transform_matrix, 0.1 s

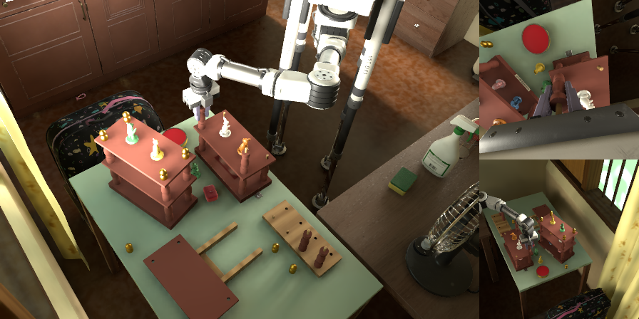R 591 -332 206, 0 0 -100, -81 58 0, 24. Base. Camera 1531 67 1276, -59 -16 -79, -33 94 5
matrix: -0.584 -0.812 -0.001 0.591 -0.812 0.584 -0.004 -0.332 0.004 -0.002 -1.000 0.206; gripper: 0.024
base: 0.000 0.000 0.000

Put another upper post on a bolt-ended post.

matrix: -0.583 -0.812 -0.002 0.591 -0.812 0.583 -0.004 -0.332 0.005 0.000 -1.000 0.206; gripper: 0.039
